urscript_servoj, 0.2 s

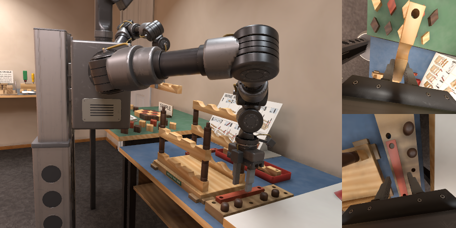R joints 105 42 -124 113 -63 1 -37, 471 -311 72, 0 0 -100, 27 -96 0, 44. L joints 153 59 -124 140 -82 36 91, 334 372 307, 0 0 -100, 96 28 0, 24. Torso joints 664. Base. Camera 44 -1050 439, 24 95 -19, 97 -24 5
servoj([1.8348, 0.7277, -2.1693, 1.9807, -1.1080, 0.0216, -0.6512]) # right
rq_move(153) # right
servoj([2.6638, 1.0232, -2.1570, 2.4437, -1.4298, 0.6271, 1.5806]) # left
rq_move(200) # left
set_torso([0.664])
set_base([0.000, 0.000, 0.0000])

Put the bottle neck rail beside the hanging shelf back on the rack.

servoj([1.8058, 0.7259, -2.1734, 1.9640, -1.0929, 0.0011, -0.6650]) # right
servoj([2.6647, 1.0239, -2.1564, 2.4425, -1.4295, 0.6284, 1.5799]) # left
rq_move(255) # left
set_base([0.000, 0.000, 0.0001])
